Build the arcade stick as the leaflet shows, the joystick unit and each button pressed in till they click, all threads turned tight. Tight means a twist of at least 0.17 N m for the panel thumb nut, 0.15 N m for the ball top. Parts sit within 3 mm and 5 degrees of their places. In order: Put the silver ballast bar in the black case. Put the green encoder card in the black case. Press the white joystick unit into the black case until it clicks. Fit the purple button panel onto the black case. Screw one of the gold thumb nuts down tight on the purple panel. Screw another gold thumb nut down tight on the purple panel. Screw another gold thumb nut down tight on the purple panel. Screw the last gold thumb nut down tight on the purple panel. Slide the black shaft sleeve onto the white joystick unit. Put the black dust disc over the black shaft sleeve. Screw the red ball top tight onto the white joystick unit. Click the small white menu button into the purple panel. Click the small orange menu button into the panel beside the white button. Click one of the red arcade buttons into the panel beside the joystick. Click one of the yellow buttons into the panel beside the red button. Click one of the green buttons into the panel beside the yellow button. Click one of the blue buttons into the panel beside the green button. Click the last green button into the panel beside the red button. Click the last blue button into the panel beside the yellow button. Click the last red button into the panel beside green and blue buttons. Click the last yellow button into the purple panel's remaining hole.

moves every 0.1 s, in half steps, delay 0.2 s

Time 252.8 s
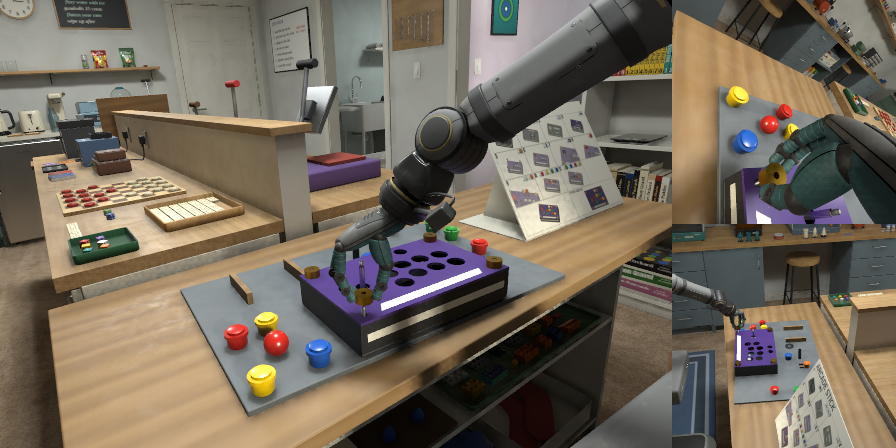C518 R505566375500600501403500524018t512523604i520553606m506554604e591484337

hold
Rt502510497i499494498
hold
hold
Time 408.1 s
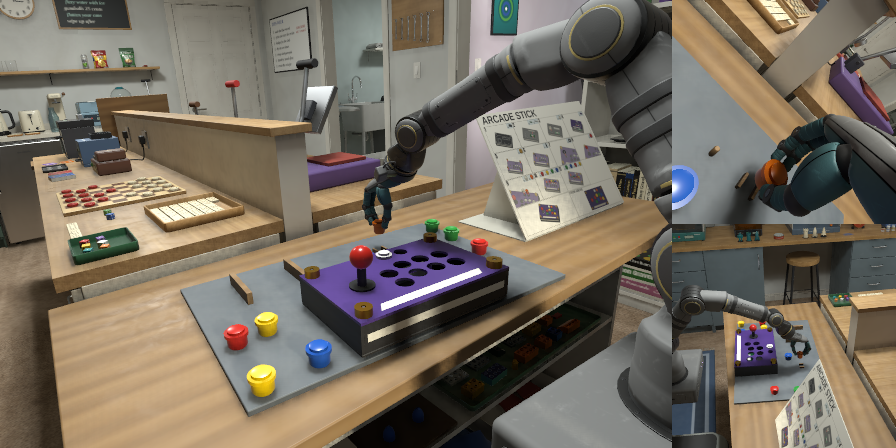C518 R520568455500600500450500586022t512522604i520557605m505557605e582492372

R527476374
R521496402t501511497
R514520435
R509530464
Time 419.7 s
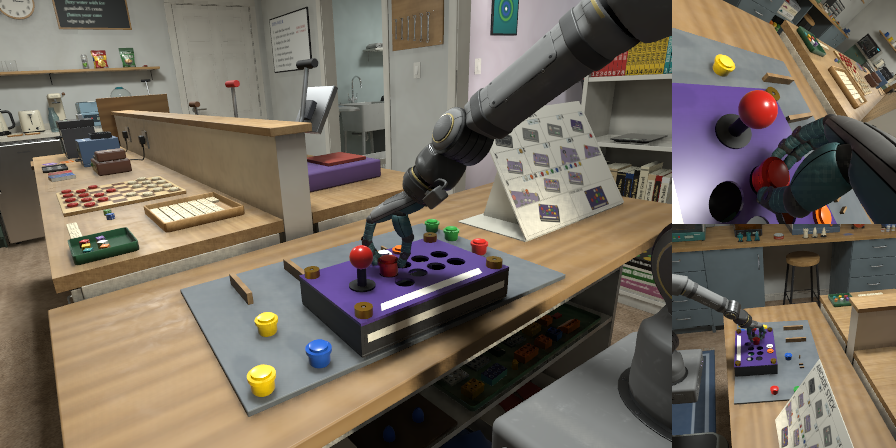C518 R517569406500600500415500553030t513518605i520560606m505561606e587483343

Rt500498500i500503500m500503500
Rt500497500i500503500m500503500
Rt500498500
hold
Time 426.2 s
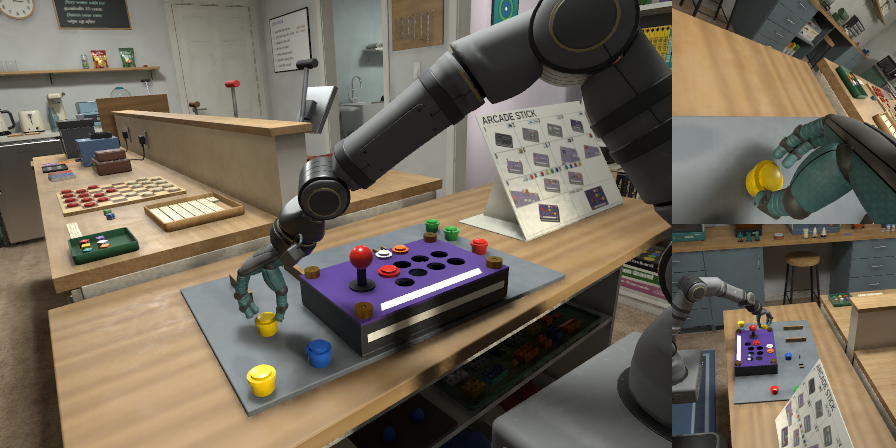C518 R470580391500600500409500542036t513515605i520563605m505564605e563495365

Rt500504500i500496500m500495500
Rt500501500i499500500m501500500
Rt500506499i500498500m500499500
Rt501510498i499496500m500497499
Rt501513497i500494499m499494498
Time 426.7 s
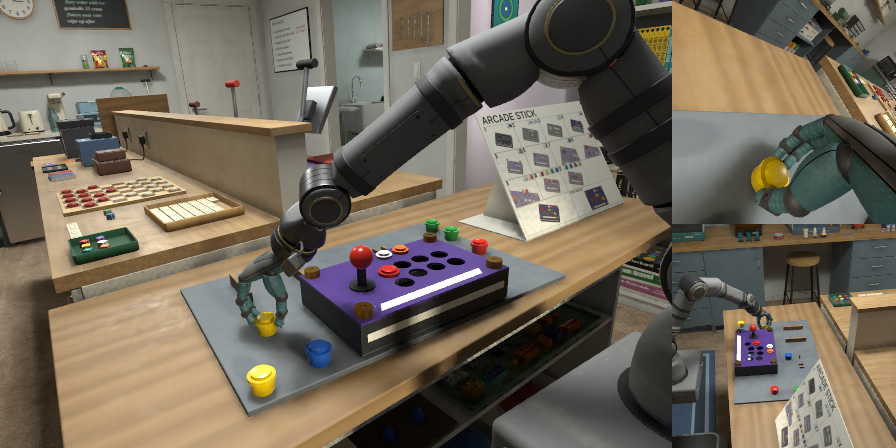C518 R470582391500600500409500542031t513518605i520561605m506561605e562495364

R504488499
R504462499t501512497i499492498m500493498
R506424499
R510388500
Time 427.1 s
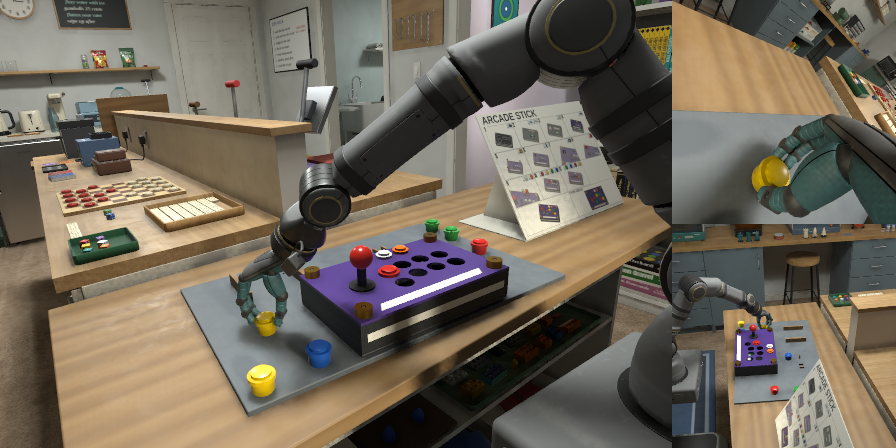C518 R470580391500600500409500542028t513520604i520560605m505560605e562495364

R528370510i499493499
R554368520500502500500
R586388533
R614416545
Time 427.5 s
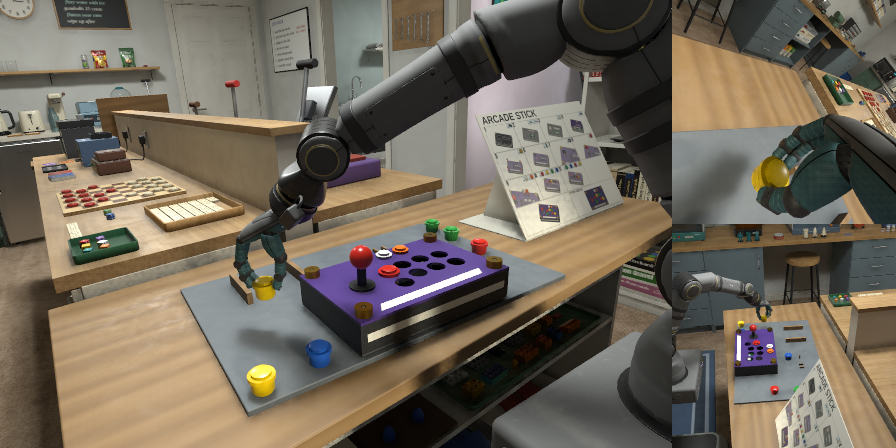C518 R473562392500600501410499543028t513519604i520560605m505560605e571490362

R636444552498502500500
R647464558498504498500
R651474560
R651480560
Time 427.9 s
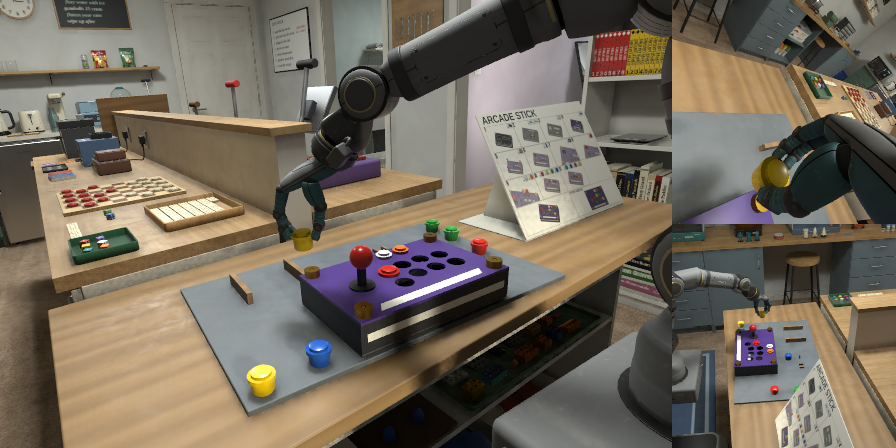C518 R491550400500600500410499544028t513519604i520560606m505560605e583484352

R647496558500502500500
R636518554
R612550545500504500500
R582578532
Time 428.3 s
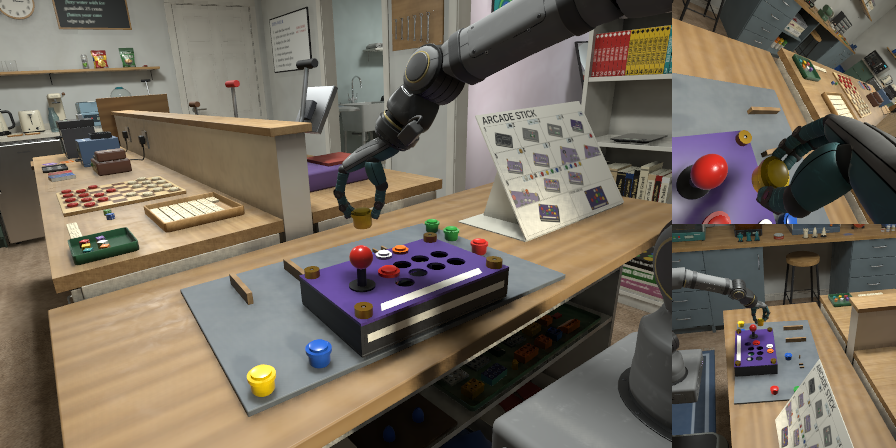C518 R513549409500600500411500545028t513519604i520560606m505560605e586483340

R553590518
R530584508
R514564502
R508538499
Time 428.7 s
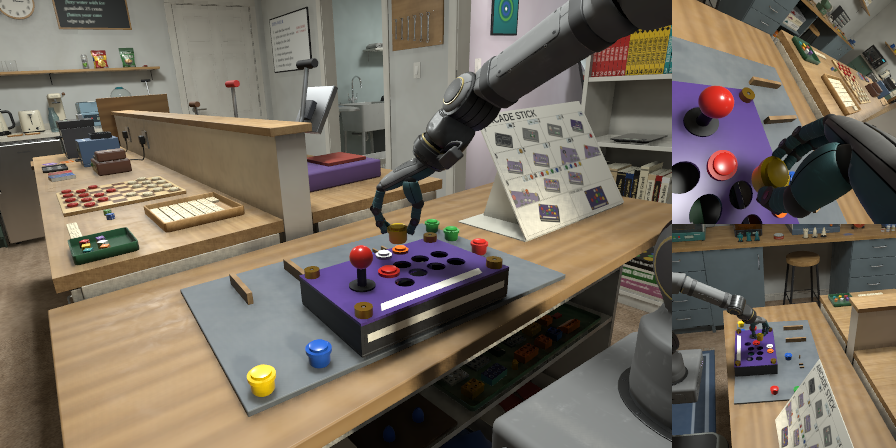C518 R523561414500600500411500546028t513519604i520560606m505560605e587483343

hold
hold
hold
hold
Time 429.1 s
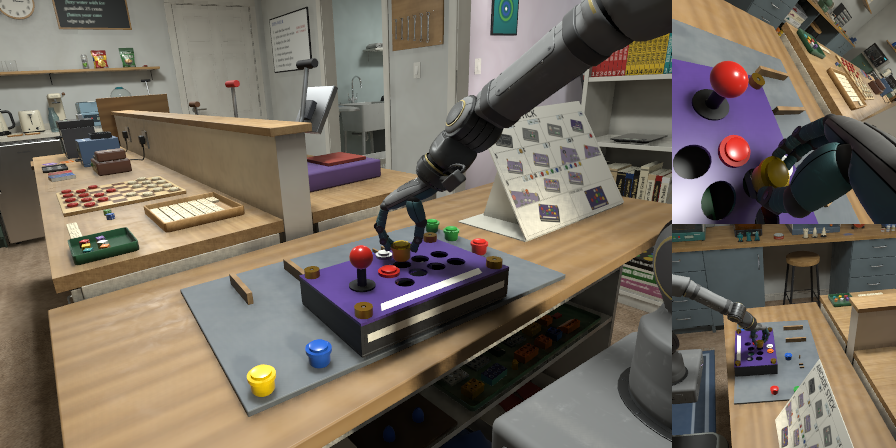C518 R524565414500600500411500546028t513519604i520560606m505560605e587483345

R506512497
R505522495t500509498i500495499m500496499
R505532495t500503500i500498500m500499500
R505534495t500499500i500501500m500501500
R506526497t500499500i500502500m500501500
Rt500499500i500502500m500502500
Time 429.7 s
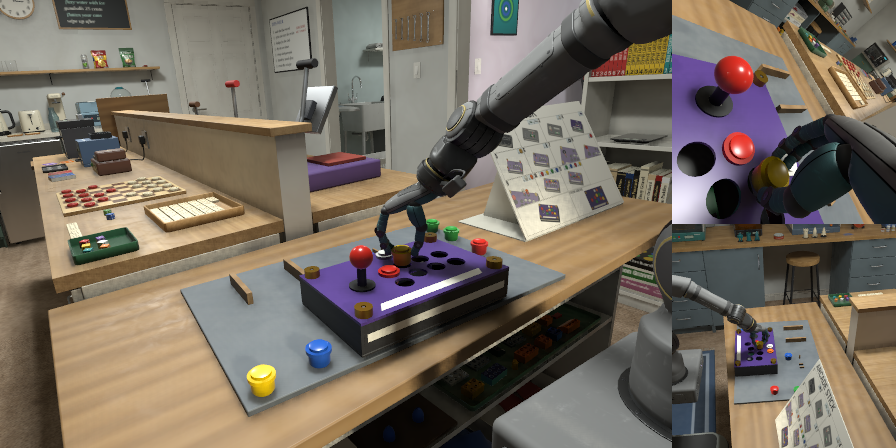C518 R524568414500600500411500546029t513519604i520560606m505560605e587483346

Rt500498500i500503500m500502500
Rt500498500m500503500
Rm500502500
hold
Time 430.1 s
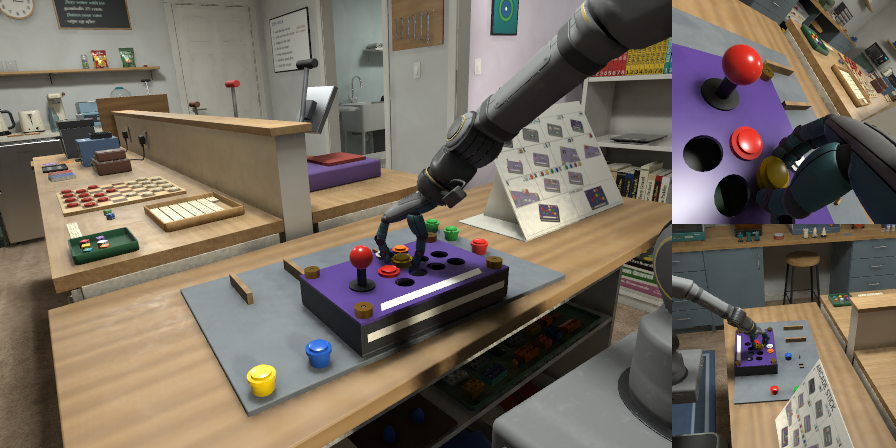C518 R524571413500600500411500546034t513516605i520563606m505562605e587483348

Rt500499500
hold
hold
hold
R504504497
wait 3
R506492499
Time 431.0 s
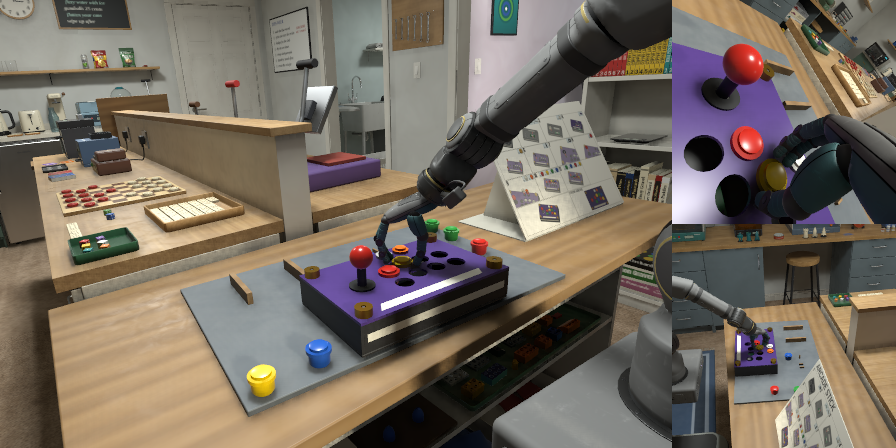C518 R524571413500600500411500546037t512515604i520564606m505564605e587483348

R506484499t500503500i500496500m500497500
R506480499t500505500i500494500m500492500
R504484497t500505500i500494500
Rt500505500i500494500
Rt500504500i500494500m500496500
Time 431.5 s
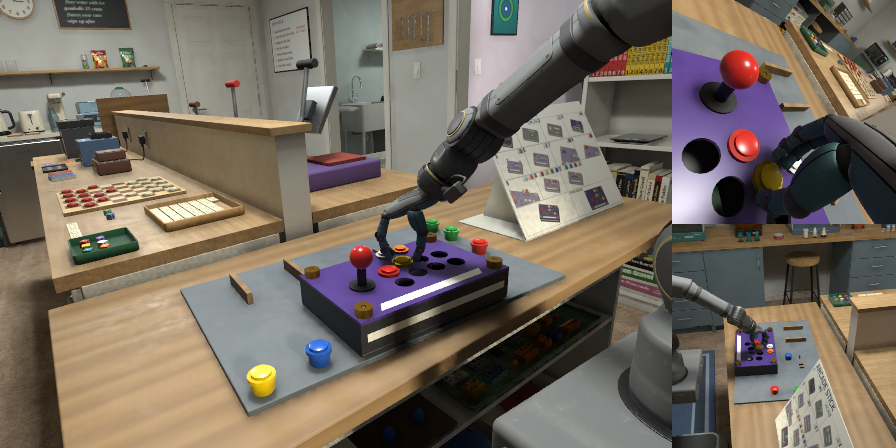C518 R524569413500600500411500546029t513518605i520560606m505559605e587483347

Rt500504500m500497500
R506502499t500501500i499498500m500499500
R506504499t500505499i499497499m500497499
R506508499t500502500i500500499m500499500
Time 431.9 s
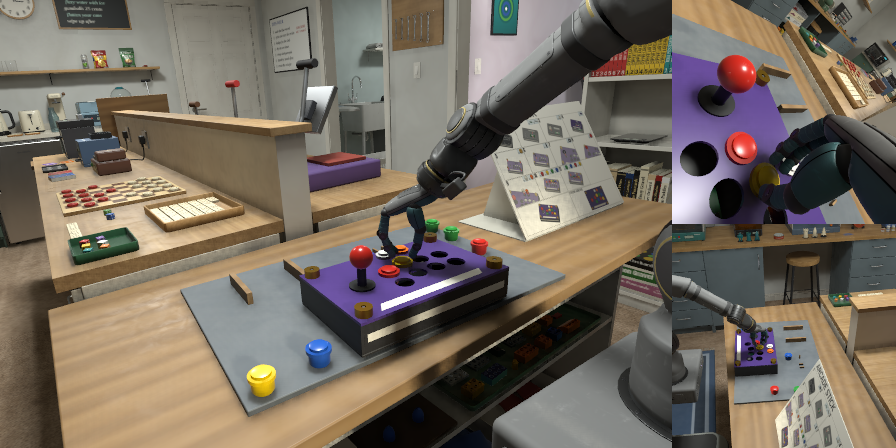C518 R524568413500600500411500546019t513523605i520554606m505554605e587483346

R504512499t500502499i500499499
R504518499t500506498i500497499m500497499
R504522497t500500501i500501500m500501500
R506526497t500499501i500501501
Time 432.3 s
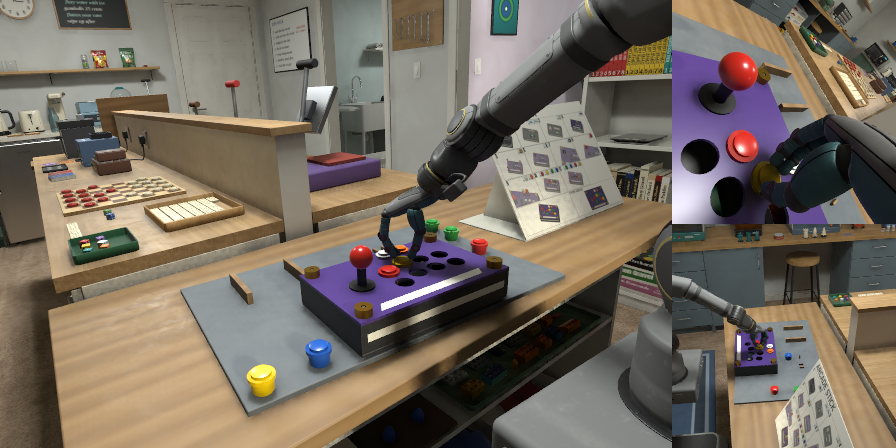C518 R524569413500600500411500546014t513526604i520552605m505553605e587483347

Rm500501501
Rt500503499i500498500m500499501
Rt501507498i499495499m500497501
R508520497t500504499i500497499m500498501
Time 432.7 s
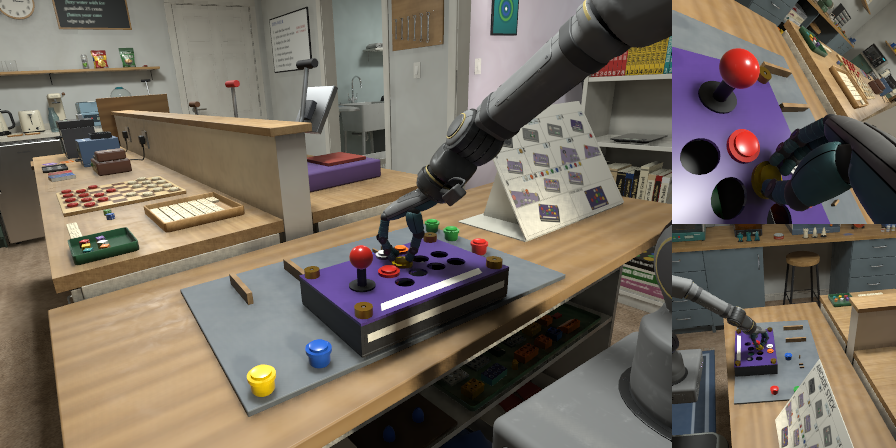C518 R524570414500600501411499546012t513528604i520551605m505552603e587483348

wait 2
R508492497t500502500i499500500m500500502
R510466500t500495501i500507501m500506503
R519446517t500486501i501514501m500513503
R530436540t500483501i501515501m500514501
R552456575500498500500i500510500
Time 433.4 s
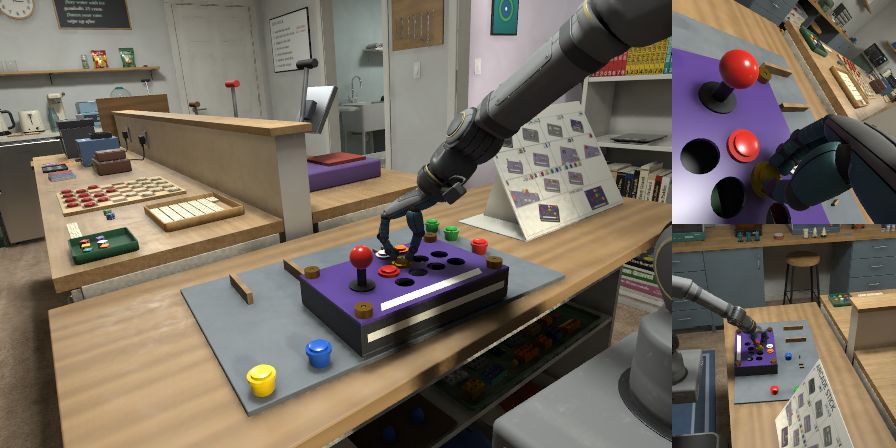C518 R524567414500600500411500546016t513526604i520554605m506555605e587483346

R569484607
R583506629500496500500e524518604
R590516640
R593518643
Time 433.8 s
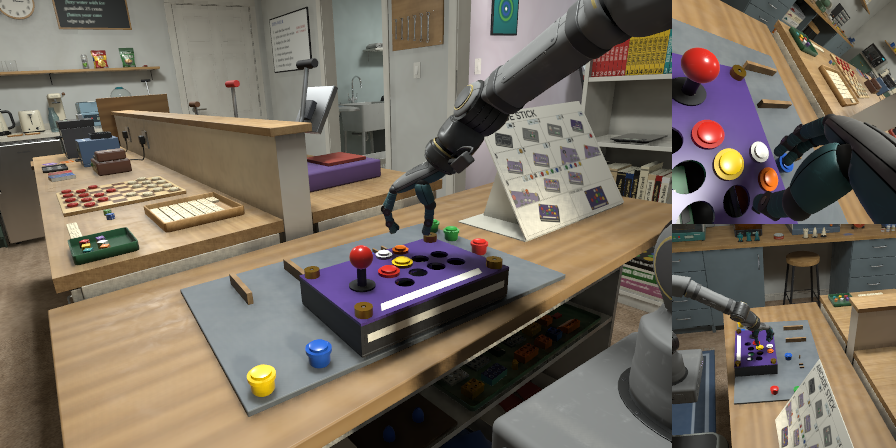C518 R530560423500600500411500546042t513512605i520567606m506567606e588483349

R593520643500498502500
R593522643
R591522642502496502500
R586526635
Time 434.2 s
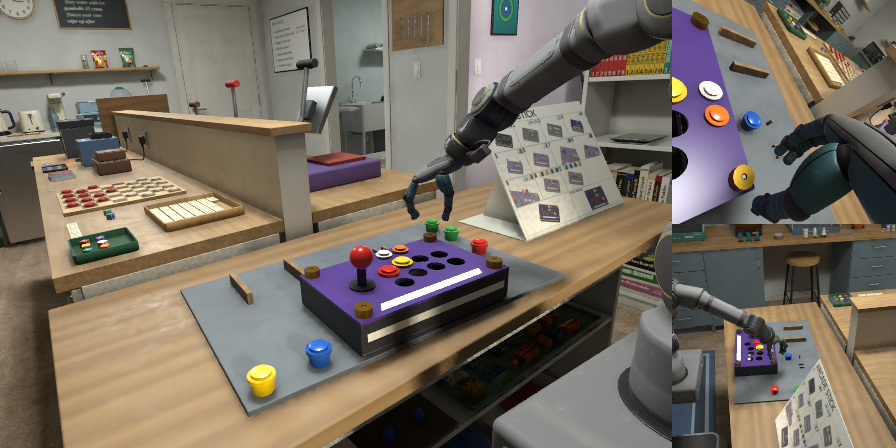C518 R545563448500600499410500544044t513511605i520567606m506567606e595491372

R577532620502498500500
R558542586
R537548553
R518540524502500500500
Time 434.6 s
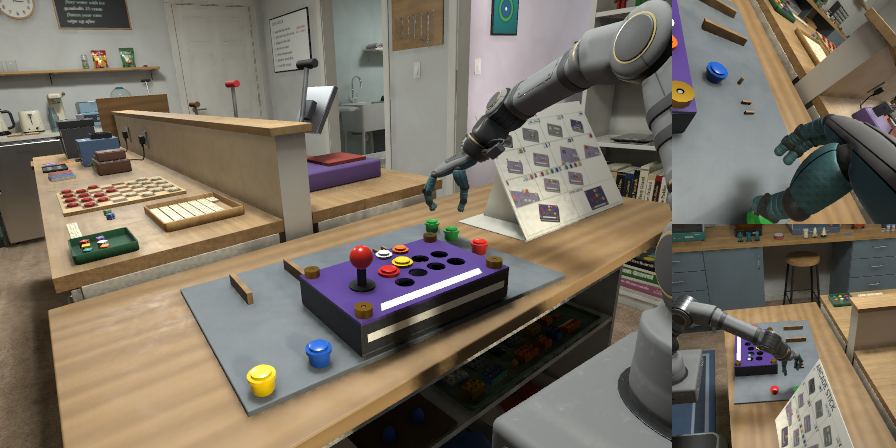C518 R556566467499600500409500543044t513511605i520567606m506567606e598500384

hold
hold
hold
hold
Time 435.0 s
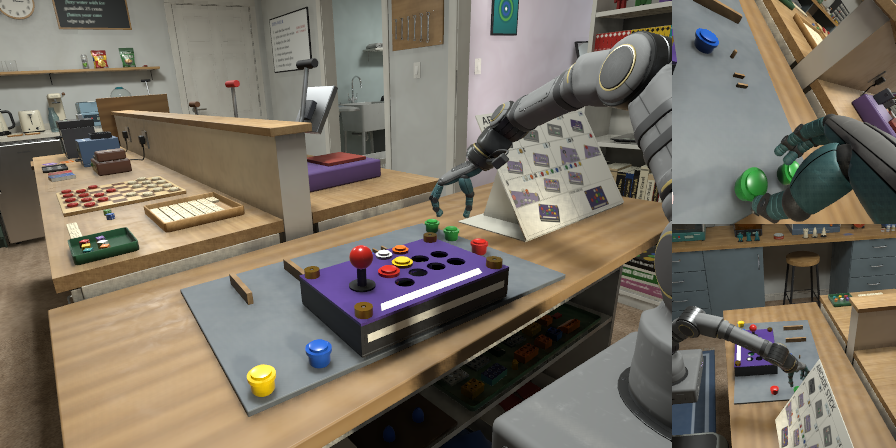C518 R560572474500600500409500542044t513511605i520567606m506567606e599507391

hold
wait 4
R500524500
R498544500500498500500t500505500i500497500m500497500
R498558500t500507500i500495500m500495500
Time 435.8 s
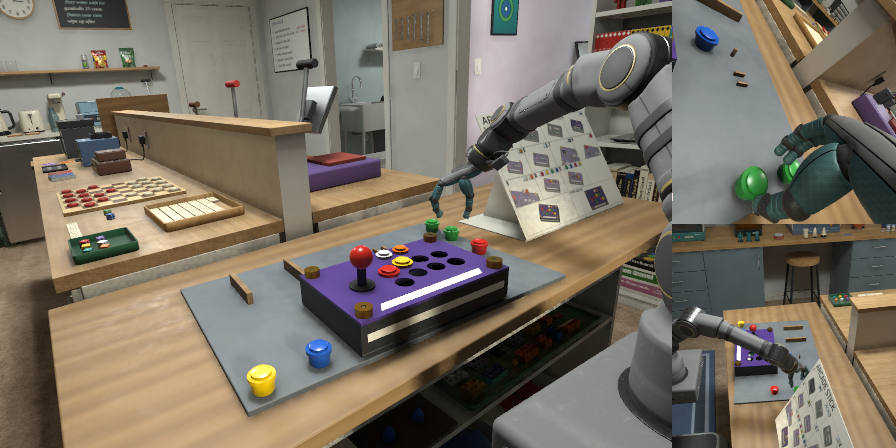C518 R560573474500600500409500542044t513511605i520567606m506567606e599507391

R500554500t500507500i500495500m500495500
R502536500t500506500i500494500m500494500
R502520500t500505500i500494500m500494500
Rt500502499i500498499m500499499
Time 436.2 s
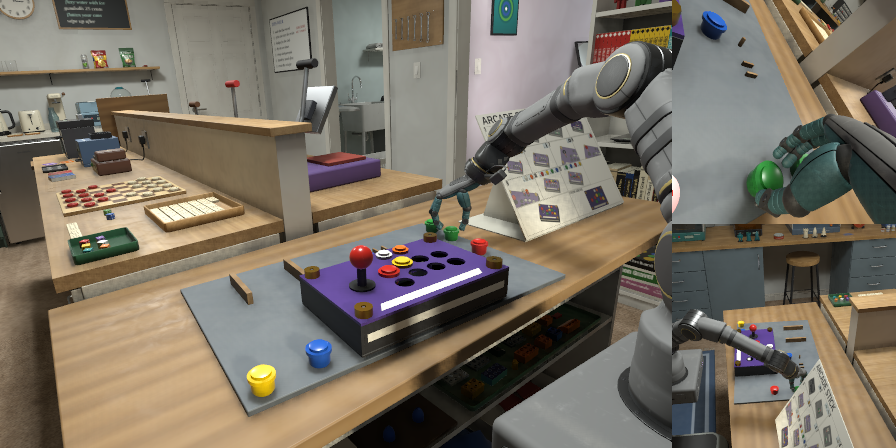C518 R560581474500600500409500542032t513518605i520562606m506562606e599510393

Rt500507498i500497499m500498499
Rt501512497i499496499m500496498
Rt501513497i499495499m500495499
Ri499494499m500494498
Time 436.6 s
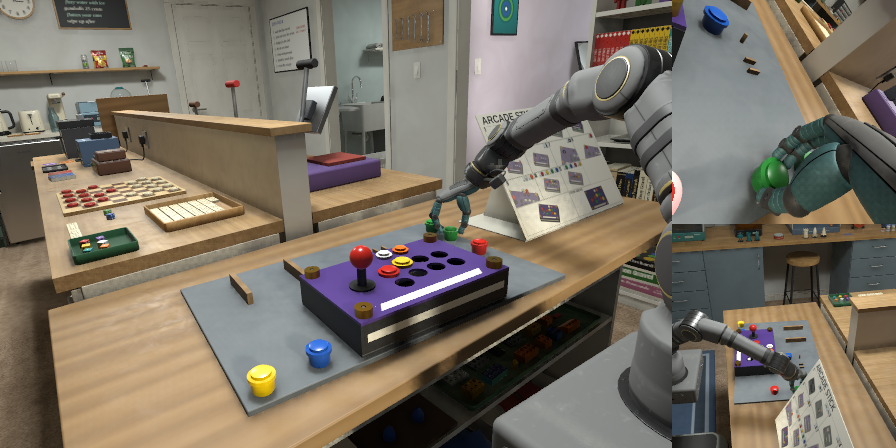C518 R560582474500600500409500542029t513519604i520560605m506561605e599510393

hold
R502490498
R502464498
R496434484
R487408466
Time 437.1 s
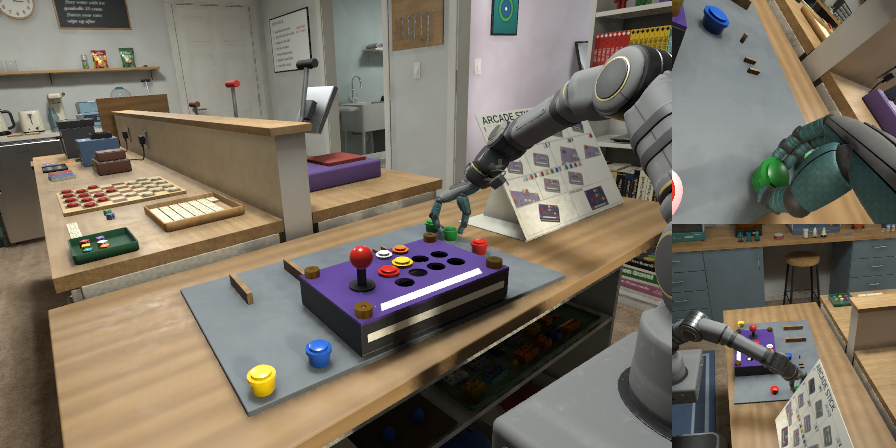C518 R560581474500600500409500542028t513519604i520560605m506560605e599509393

R472406434
R457424403
R443446379
R437464366498498500500
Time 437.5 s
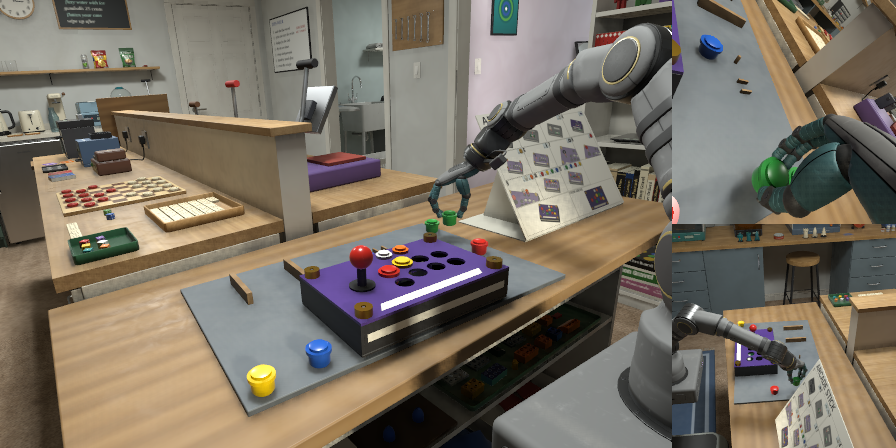C518 R557568469500600501409500542028t513519604i520560605m506560605e598499384

R434472360
R434474360498498500500
R434476358
R434476360
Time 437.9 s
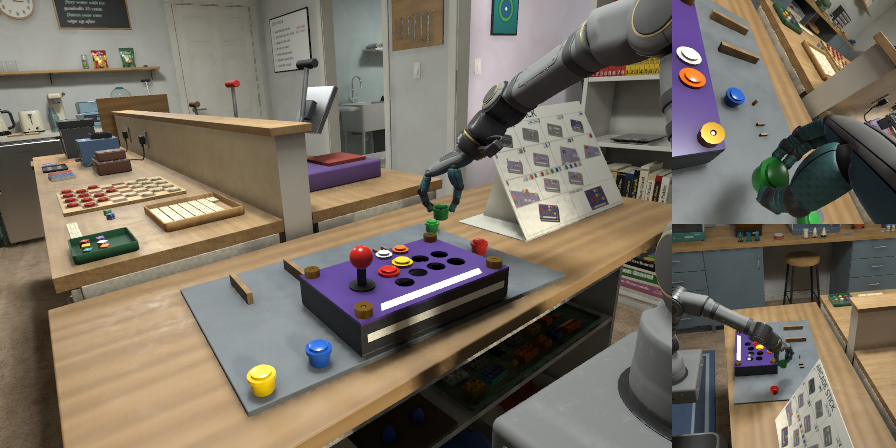C518 R547561448500600501409500541028t513519604i520560605m506560605e594488367

R439490370498498500500
R448512389
R463536417
R480550446
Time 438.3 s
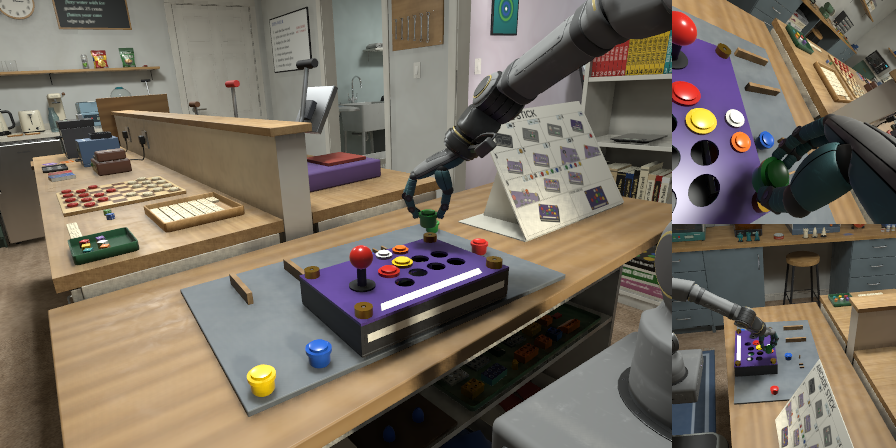C518 R537558429500600501409500541028t513519604i520560605m506560605e590484352

R492546473
R500532488
hold
hold
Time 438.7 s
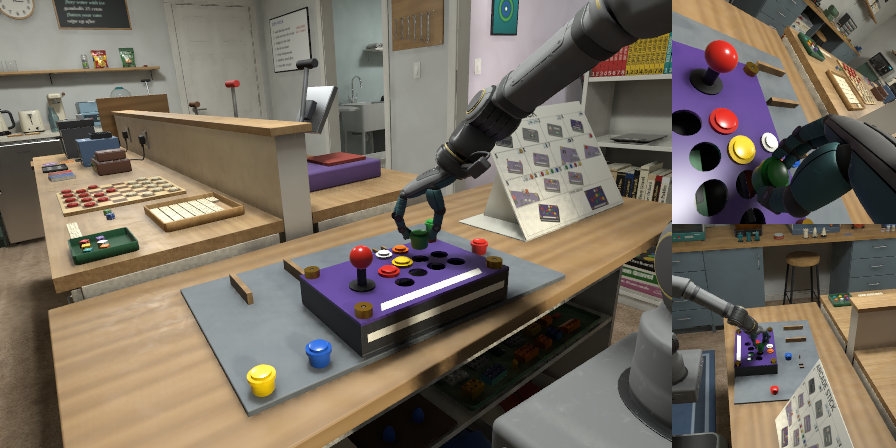C518 R532564419500600500409500540028t513519604i520560605m506560605e588483347

hold
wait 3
R504510497
R506522497t500509498i499495499m500496499
R506530497t500503500i500498500m500499500
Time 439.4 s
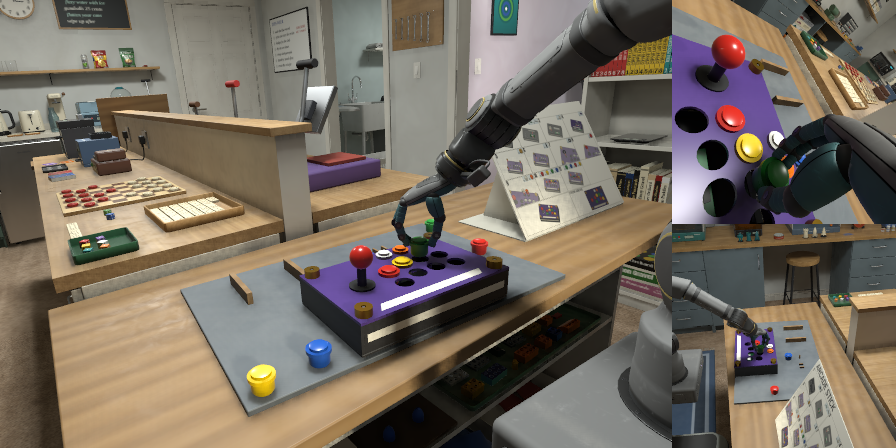C518 R532566418500600500408500540028t513519604i520560605m506560605e588483347

R504532497t500499500i500501500m500501500
R504524497t500499500i500502500m500501500
Rt500498500i500502500m500502500
Rt500498500i500503500m500502500
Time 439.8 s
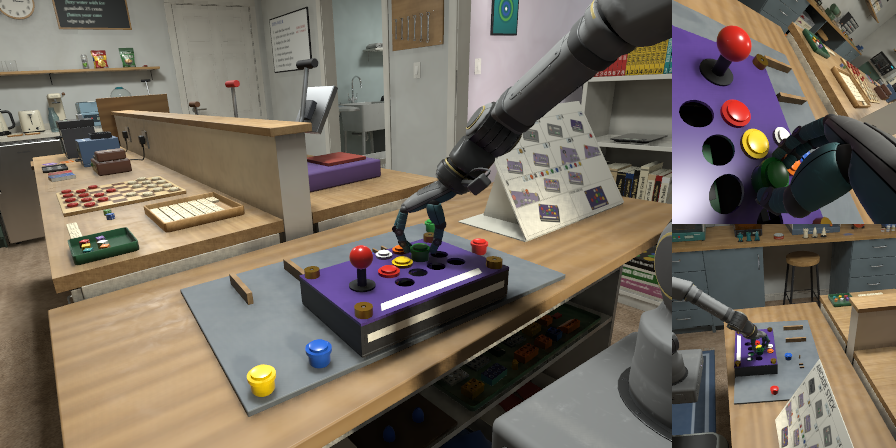C518 R532570418500600500409500540031t513518605i520561605m506562605e588483350

Ri500502500m500502500
Rt500498500m500501500
hold
hold
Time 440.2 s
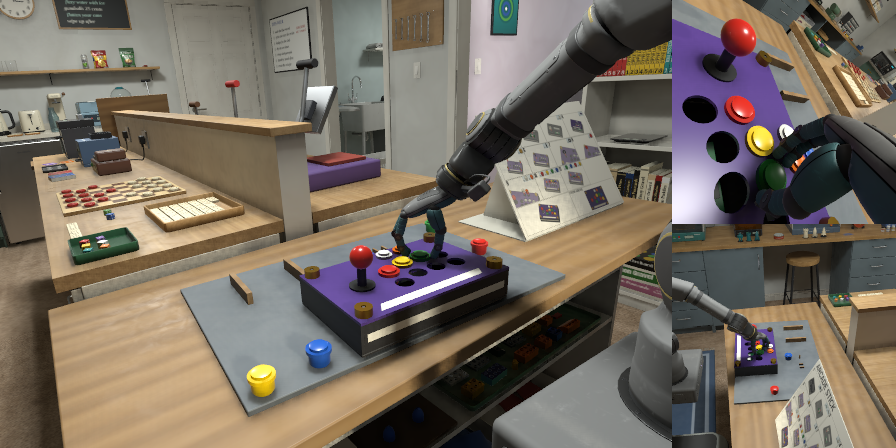C518 R532571418500600500409500540036t512515604i520564605m506564605e588483350

R504492499
R504484499t500503500i500497500m500497500
R504480499t500505500i500495500m500492500
R504486497t500505500i500495500m500490500
R504492497t500505500i500495500m500495500
Rt500504500i500494500m500496500
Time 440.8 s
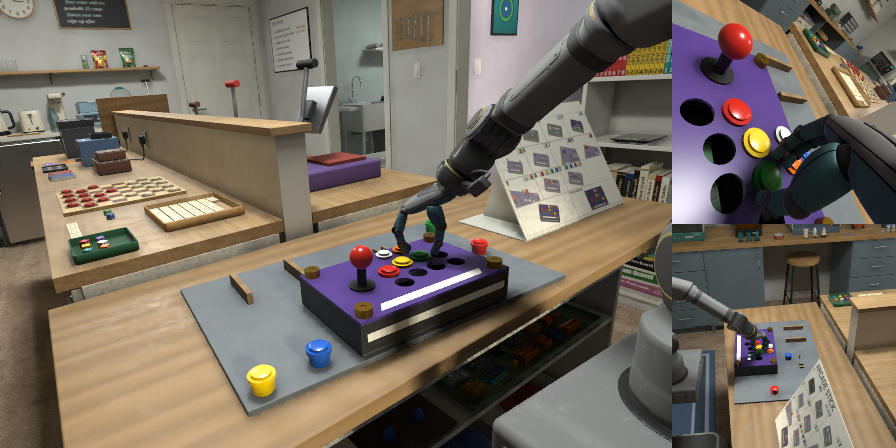C518 R532568418500600500408500540029t513518604i520560605m506559605e588483349

Rt500504500
Rt500501500i500499500m500499500
R504504499t500505499i499498499m500497499
R504506499t500502500i500499500m499500500
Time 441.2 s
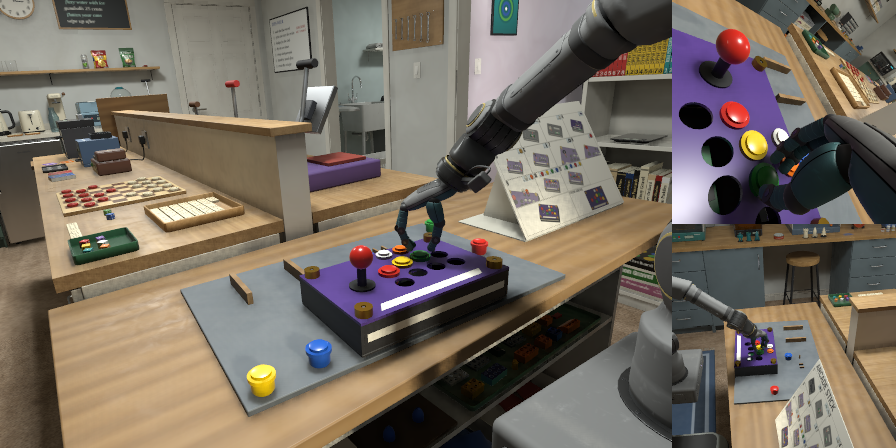C518 R532567418500600500408500540019t513523605i520554605m506554605e588483348

R504512499t500503500i500498500m500499500
R504518499t501506498i500496499m500497499
R504522497t500500501i500501500m500501500
R504524497t500499500i500501500
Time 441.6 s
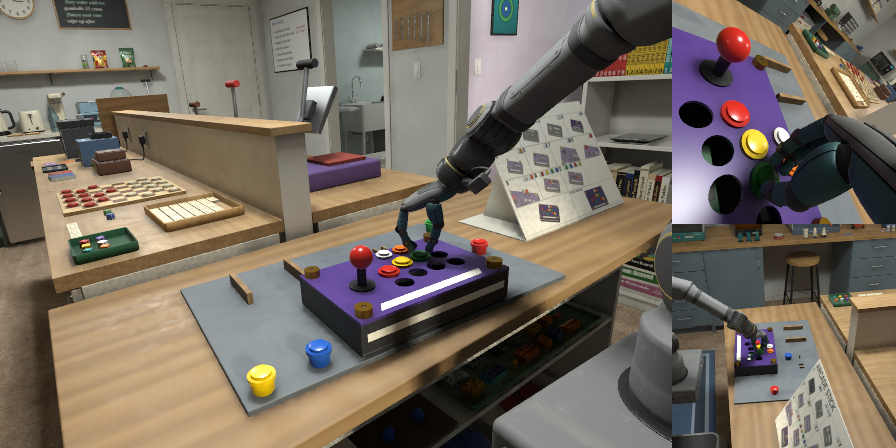C518 R532569418500600500409500540013t513526604i520552605m505552605e588483349

R504522497t499497501
Rm500503502
R506518497t499497501
Rm500504504
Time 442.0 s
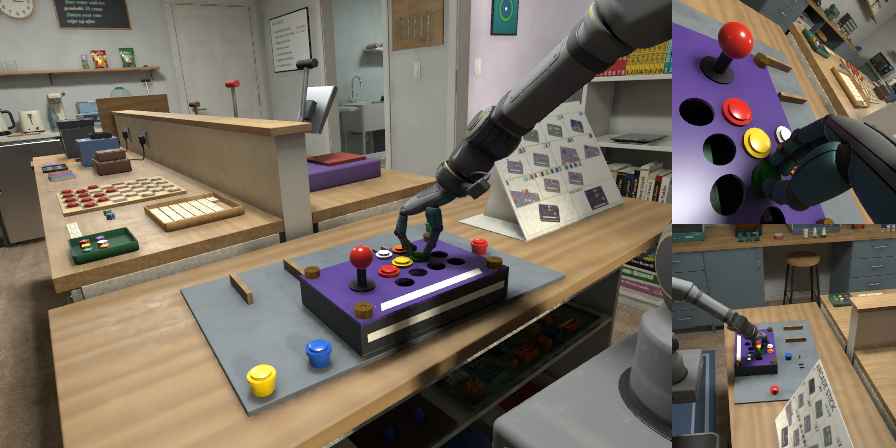C518 R532570418499600501409499540013t513527604i520553605m505551602e588483350

Rt500497500
Rt500496501m500505505
R506504497t500489501i500507501m500513505
R506476497t500482500i500512500m500521504
R497454509t500479499i500513500m500527503
R482438527500504500500t500490499m500514500
R462454554500508500500t500499500m500500499
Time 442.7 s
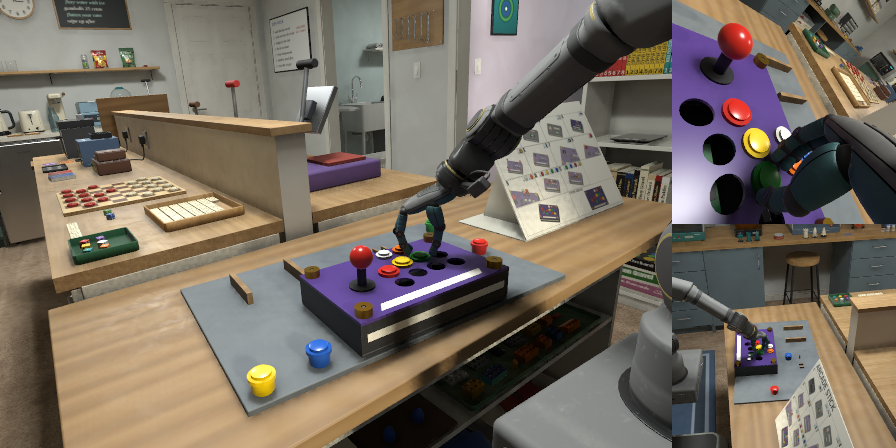C518 R532567419500600500408500540042t513511605i520563605m505569607e588483349

R437486587500512500500m500494499
R419516608500512500500t500503500
R413536617502512502500t500502500
R424550599502512502500m500499500
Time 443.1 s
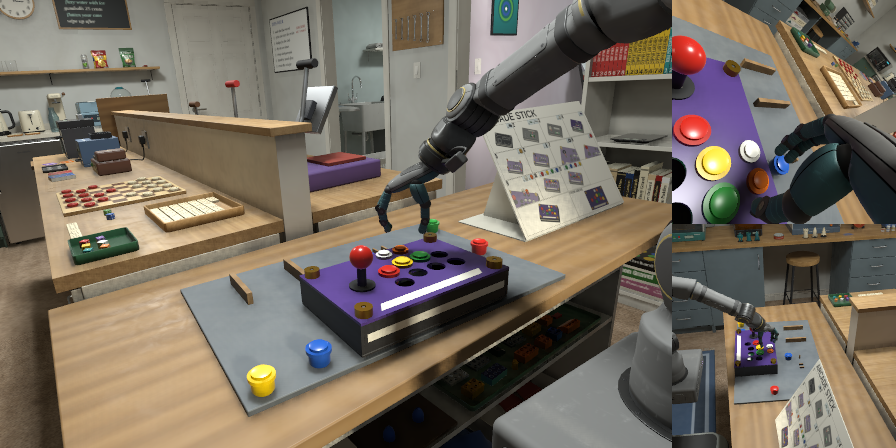C518 R523562430500600499410501544046t513510604i520567605m505569606e588486360

R448560567
R471554537
R490538516
R499520506502502500500
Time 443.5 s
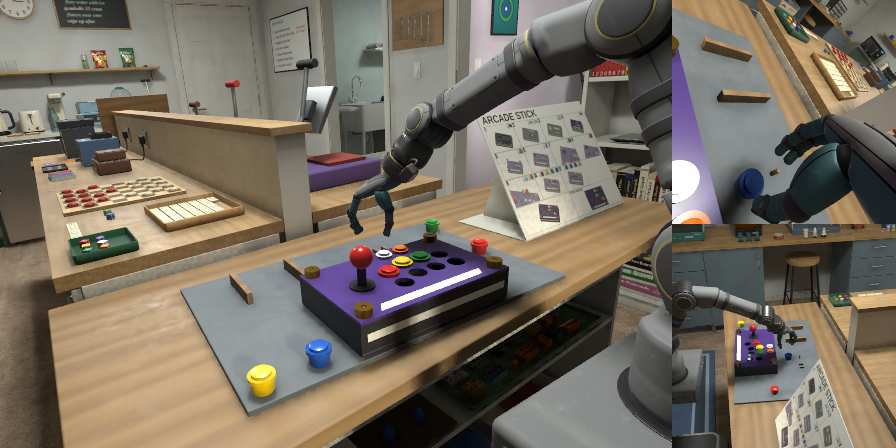C518 R513570443500600499413500549044t513511604i520567605m505568606e583493375

hold
hold
R504502497
R504504497
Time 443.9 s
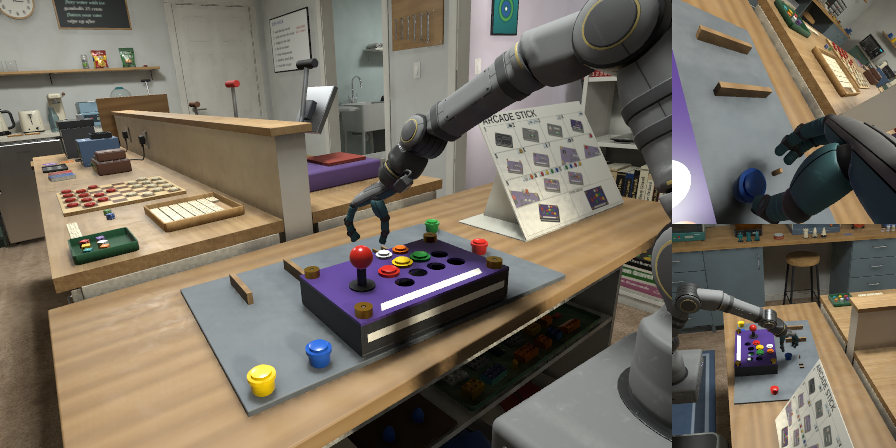C518 R512572444500600500413500550044t513511604i520567605m505568606e583494377

R506524497
R506546497500500502500t500503500i500497500m500497500
R506558497t500508500i500492500m500491500
R504554499t500502500i500499500m500499500
R504538499t500506500i500498500m500497499
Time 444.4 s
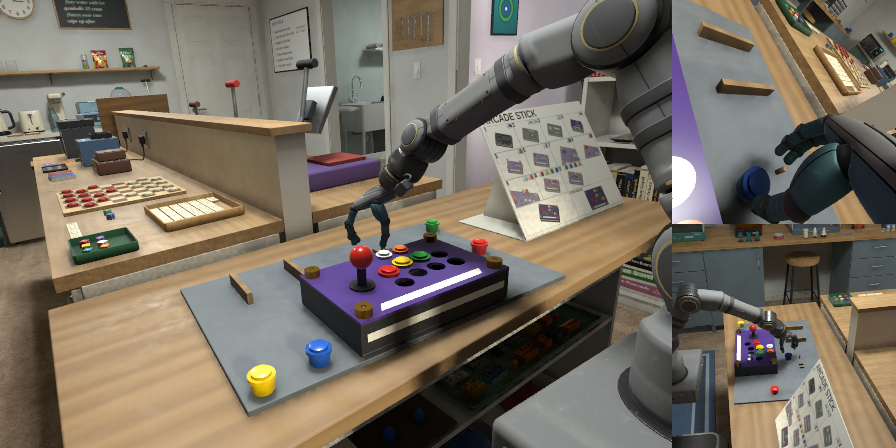C518 R512576443500600500413500550042t513512604i520566605m505566606e583496379

R504520499t500502500i500496500m500496500
Rt500504500
Rt500504500i500495500m500495500
Rt500503500i500499500m500500499
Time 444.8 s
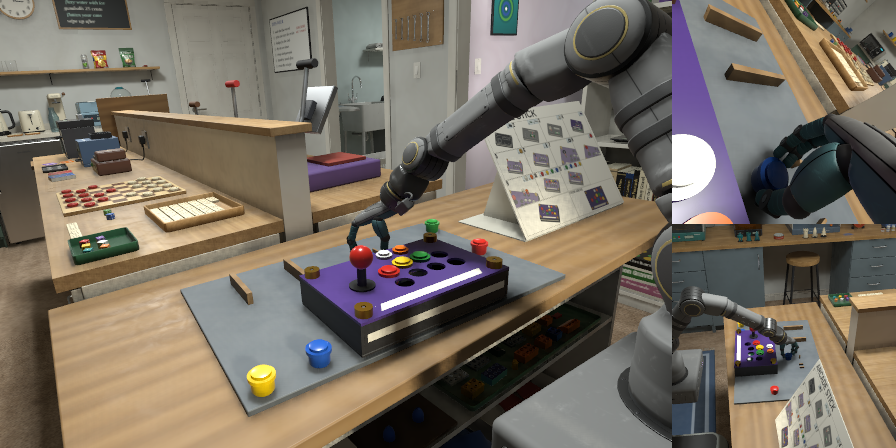C518 R512582443500600500413500550032t513517604i520561605m505561605e583497381

Rt500508498i500498499m500498498
Rt501513497i499496499m500496498
Ri499495499
R504488499i499493499m500494499
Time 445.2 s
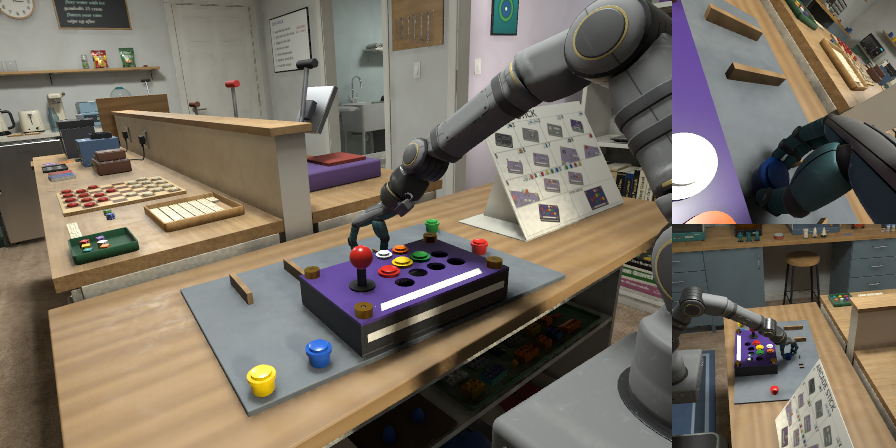C518 R512582443500600500413500550030t513518605i520560605m505560605e583497381

R504464497
R511432492
R524402482
R547394466500502500500
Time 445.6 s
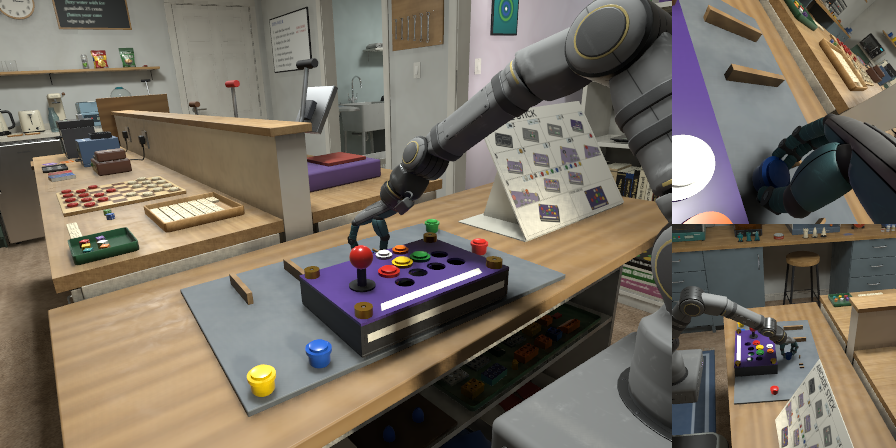C518 R513579443500600500413500550028t513519604i520560605m505560605e583495378

R575406446
R598434428498504500500
R612464416
R614488416498504500500
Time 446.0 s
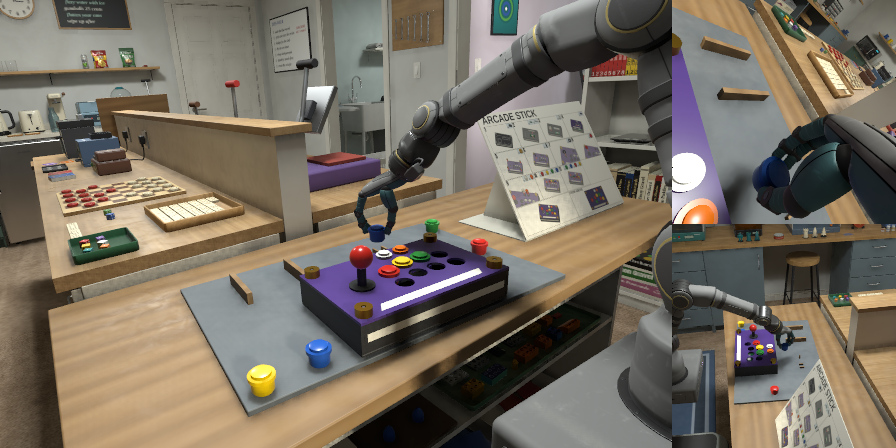C518 R520564438500600501414499551028t513519604i520560605m505560605e588487364

R605506423
R584522439
R556536459
R533538477
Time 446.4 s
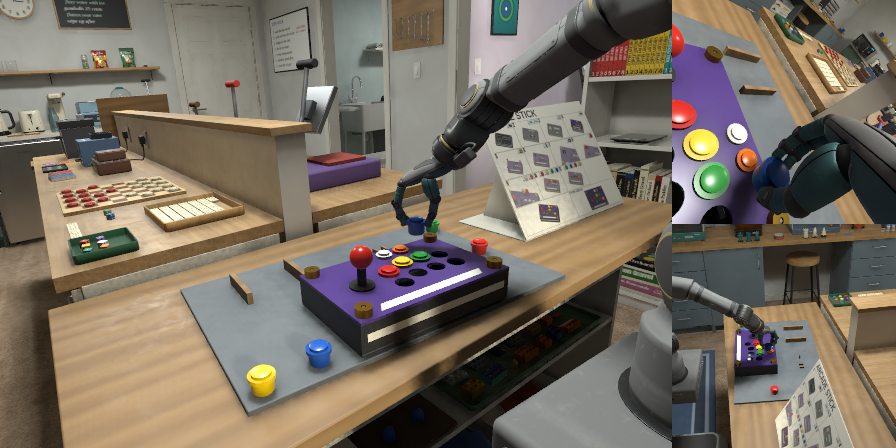C518 R536561426499600501415499552028t513519604i520560605m505560605e588483346

R517530489
hold
hold
hold
